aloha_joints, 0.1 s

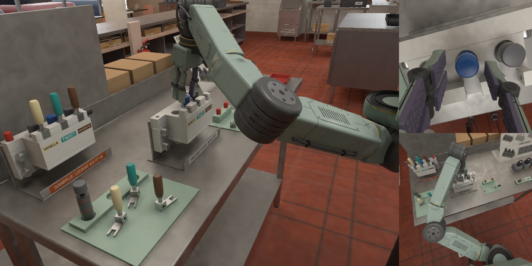R joints -60 110 65 87 75 103 152, 751 96 187, 21 -3 -98, -12 -99 1, 45. Torso joints 618. Base. Camera 236 731 481, 53 -71 -47, -81 -58 -3
[-1.041, 1.923, 1.136, 1.525, 1.308, 1.806, 2.656, 0.37, 0.618, 0.000, 0.000, 0.000]

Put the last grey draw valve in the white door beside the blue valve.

[-1.063, 1.958, 1.113, 1.479, 1.291, 1.841, 2.644, 0.42, 0.618, 0.000, 0.000, 0.000]
